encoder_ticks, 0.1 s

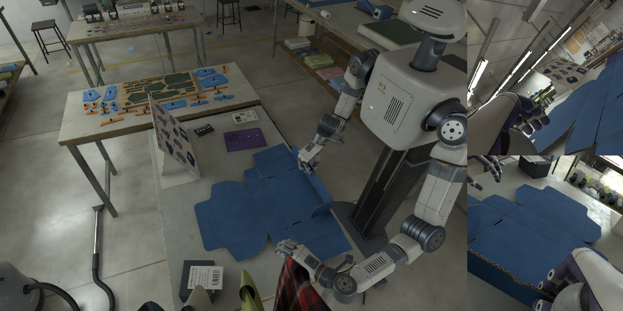R joints -4 12 -35 136 -3 -94 40, 351 -48 895, -11 21 -97, 99 3 -11, 0, tips 16 37 122, 21 48 125, 2 49 124, -12 48 122, -28 49 109. L joints 18 24 -2 63 106 -69 -94, 583 228 837, 33 -59 -73, -36 64 -68, 53, tips 15 -13 124, 21 -80 125, 4 -81 125, -12 -81 122, -27 -83 109. Torso joints 761. Base. Camera 877 608 1799, -19 -68 -71, -95 31 -4
2000,2186,1646,3593,2017,979,2508,0,16,37,122,21,48,125,2,49,124,-12,48,122,-28,49,109,2251,2320,2022,2764,3252,1267,973,53,15,-13,124,21,-80,125,4,-81,125,-12,-81,122,-27,-83,109,761,0,0,2048

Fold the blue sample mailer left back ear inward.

2031,2188,1641,3606,2037,939,2520,0,21,72,102,18,23,111,5,39,118,-11,43,119,-28,49,109,2253,2287,2022,2724,3261,1268,922,52,15,-13,124,21,-80,125,4,-81,125,-12,-81,122,-27,-83,109,760,0,0,2048
